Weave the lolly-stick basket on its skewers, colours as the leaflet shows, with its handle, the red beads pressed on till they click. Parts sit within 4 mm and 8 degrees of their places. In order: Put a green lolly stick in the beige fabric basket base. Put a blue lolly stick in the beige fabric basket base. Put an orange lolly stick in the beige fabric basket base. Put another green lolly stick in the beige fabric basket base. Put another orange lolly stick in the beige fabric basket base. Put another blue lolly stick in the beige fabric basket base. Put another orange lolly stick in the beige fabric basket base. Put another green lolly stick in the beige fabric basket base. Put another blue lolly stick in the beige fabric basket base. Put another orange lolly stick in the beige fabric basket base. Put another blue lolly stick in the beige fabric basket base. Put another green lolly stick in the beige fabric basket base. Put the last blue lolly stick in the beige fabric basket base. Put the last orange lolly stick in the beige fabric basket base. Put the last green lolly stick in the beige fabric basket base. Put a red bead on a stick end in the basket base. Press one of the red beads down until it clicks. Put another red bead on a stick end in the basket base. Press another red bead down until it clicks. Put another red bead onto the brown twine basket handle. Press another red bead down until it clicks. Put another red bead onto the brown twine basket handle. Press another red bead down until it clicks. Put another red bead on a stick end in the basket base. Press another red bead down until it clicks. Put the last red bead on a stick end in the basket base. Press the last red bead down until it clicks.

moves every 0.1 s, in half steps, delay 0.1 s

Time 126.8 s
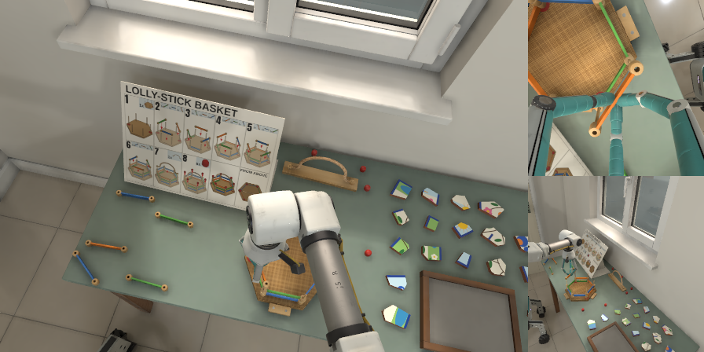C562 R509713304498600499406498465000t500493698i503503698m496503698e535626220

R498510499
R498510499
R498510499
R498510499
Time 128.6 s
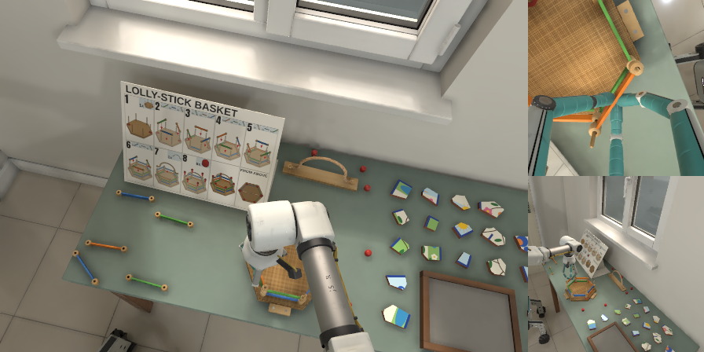C562 R509724304498600499406498465000t500493698i503503698m496503698e533631221

hold
hold
R498498499
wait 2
R498498499t500515494i481488490m519488490
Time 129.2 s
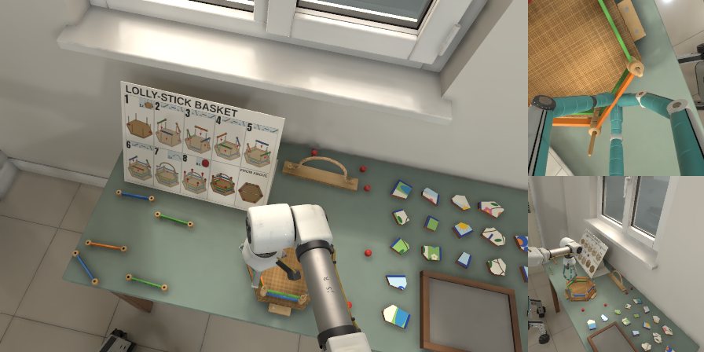C562 R509726304498600499406498465000t500493698i503503698m496503698e532631221

Rt500499500i500500501m500500501
Ri501500500m499500500
Rt500499500i501501500m499501500
R496496499t500499499i501501499m499500499
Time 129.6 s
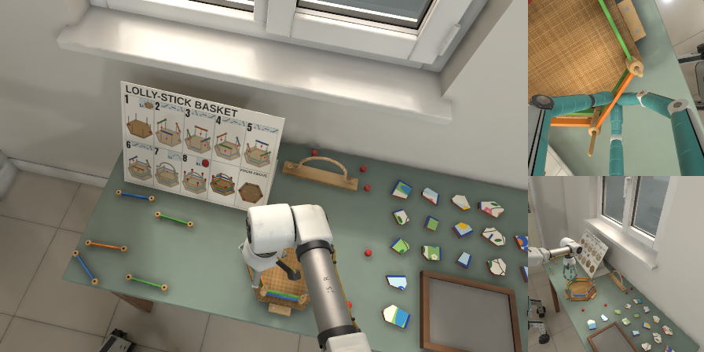C562 R509726304498600499406498465004t500490698i505505699m494505699e532631221

R496492499t500498499i502501499m498501499
R489478501t500490501i510505500m491504500
R477466505t500490502i511505501m491505501
R448466516t500494502m493504501
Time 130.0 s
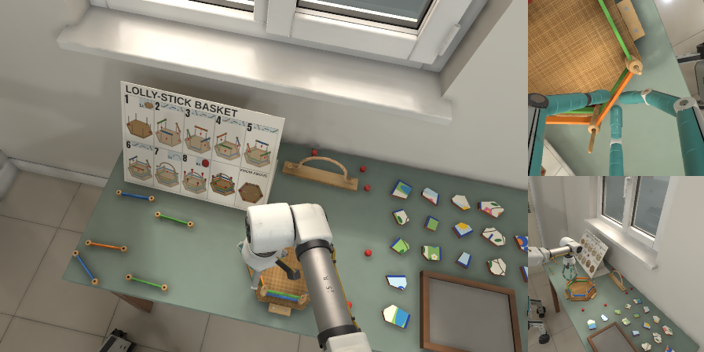C562 R508723304498600499406498465022t500481699i513509699m486508699e533630221

R418474525t500500501i504501500
R389484534500496500500t500501500
R375490538500490500500m499500500
R371494538503478499500
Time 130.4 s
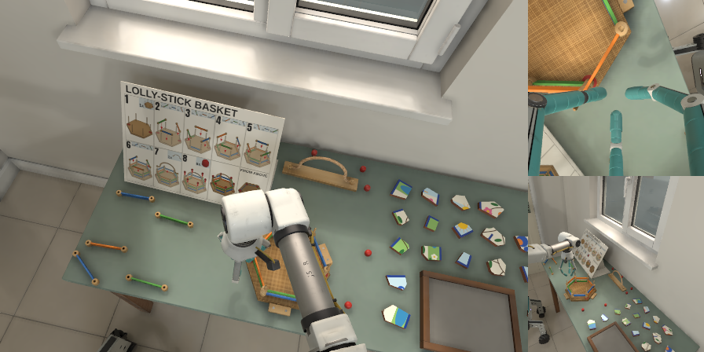C562 R493720309498600499407498464027t500480700i517510699m483510699e529633229

R375496538504466499500
R381498540507458498500
R387498542507454498500e458508568
R389496547507452498500e453506571
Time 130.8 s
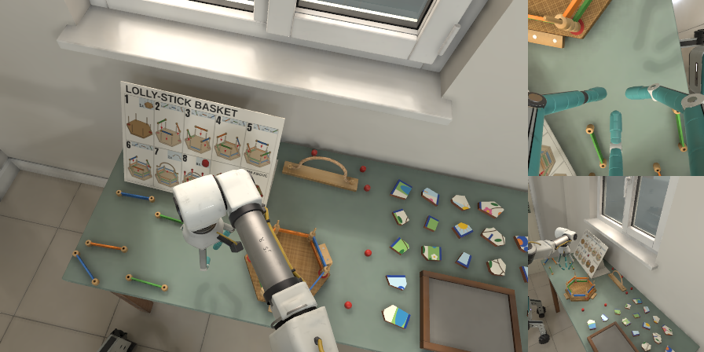C562 R474720316499600502416500445027t500480699i517510699m483510699e522636240

R392498550505452498500
R395496553506452496500
R398498556506452496500
R401498561508452496500
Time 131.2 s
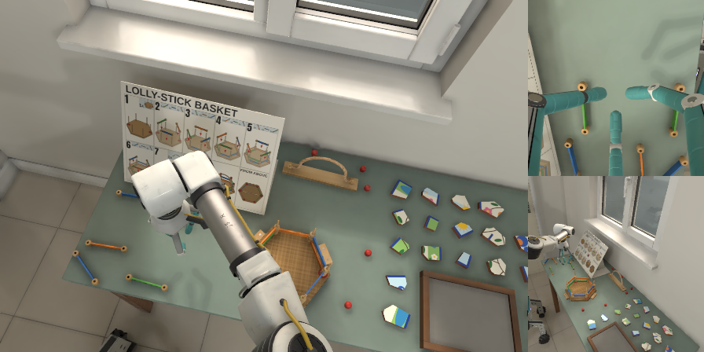C562 R457720324500600504434503425027t500480699i517510699m483510699e512637252

R403498566508452496500
R407498570508452494500
R407498574506452494500
R410500577506452494500
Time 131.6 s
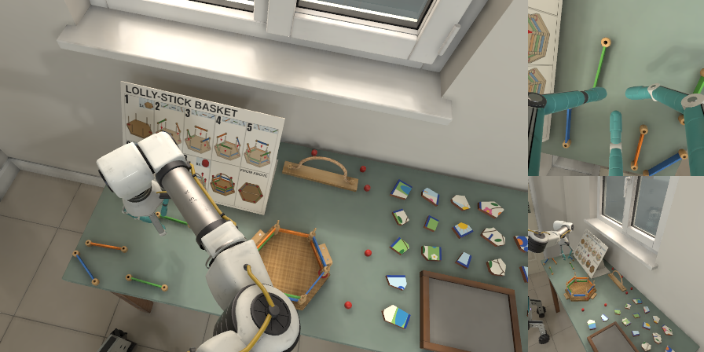C562 R443720336501600508456507410027t500480699i517510699m483510699e500637264

R412506578506454494500
R411520582506460494500
R413534582506468496500
R427552572
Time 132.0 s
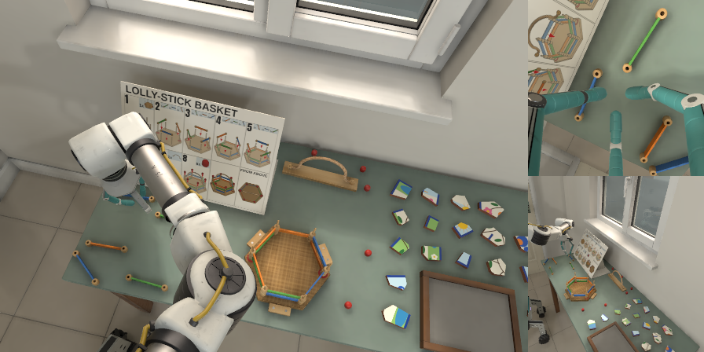C562 R429723349502599510479510403027t500480699i517510699m483510699e484635275

R445560555
R469558534
R485548518
R496530507
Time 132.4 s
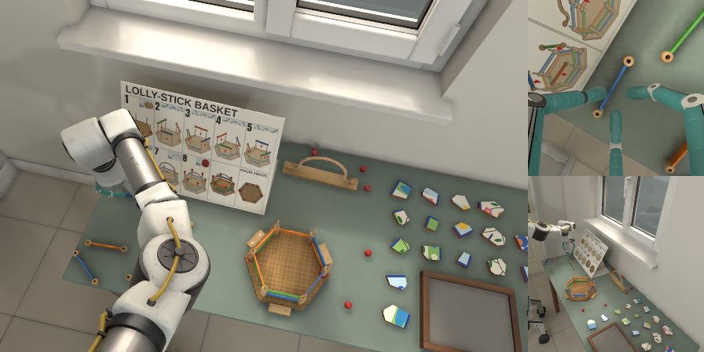C562 R422733357502599511483511402027t500480699i517510699m483510699e471638279

hold
hold
R496500499
hold
hold
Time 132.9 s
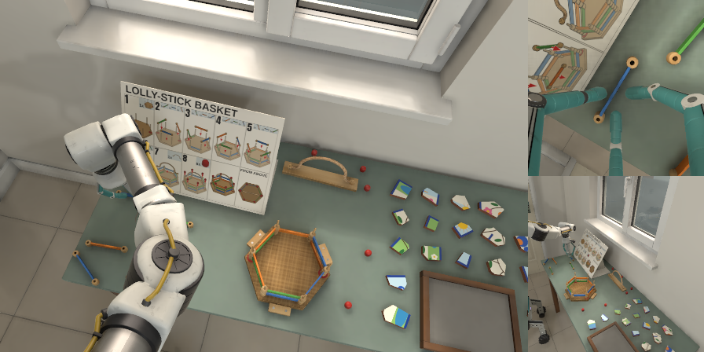C562 R422735357502599512483512402027t500480699i517510699m483510699e470638278

R497516501501498498500t500505500i496498500m504498500
R497530503
R497538503t500505500i496498500m504498500
R499532502t500505500i496498500m504498500
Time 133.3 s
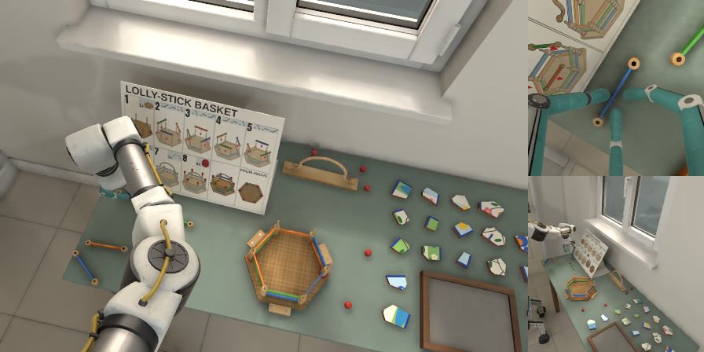C562 R422739358502599512484512402018t500485699i513508699m487508699e468639278

R499520502503500499500t500505500i496498500m504498500
R500510500t500505500i496498500m504498500
R498504499t500505500i496497500m504498500
R498502499t500501500i496497500m504497500
